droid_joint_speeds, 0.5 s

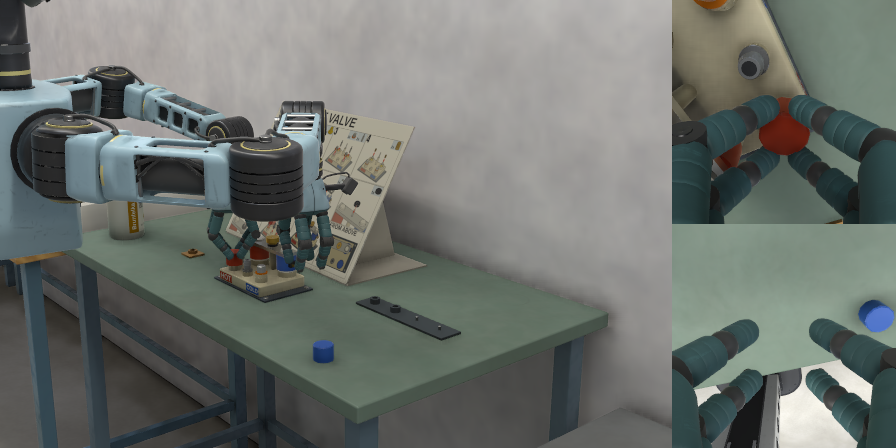R joints 87 53 -84 111 -90 94 -26, 445 -194 904, 0 0 -100, -11 -99 0, 29, tips 18 -23 131, 19 23 131, -19 22 131, -19 -22 131. L joints 93 35 -103 103 -90 79 -130, 452 103 838, 0 0 -100, -95 31 0, 5, tips 19 10 130, 19 -11 130, -19 -10 130, -19 10 130. Torso joints 624. Base. Camera -226 -1439 1354, 49 83 -27, 86 -51 -1

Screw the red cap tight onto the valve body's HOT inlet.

[0.00, 0.00, 0.00, 0.00, 0.00, 0.00, 0.00, 0.74, 0.000, 0.000, 0.000, 0.000, 0.000, 0.000, 0.000, 0.000, 0.000, 0.000, 0.000, 0.000, -0.02, 0.00, 0.02, 0.00, -0.01, 0.01, -0.80, 1.00, 0.000, 0.000, 0.000, 0.000, 0.000, 0.000, 0.000, 0.000, 0.000, 0.000, 0.000, 0.000, 0.000, 0.000, 0.000, 0.000]
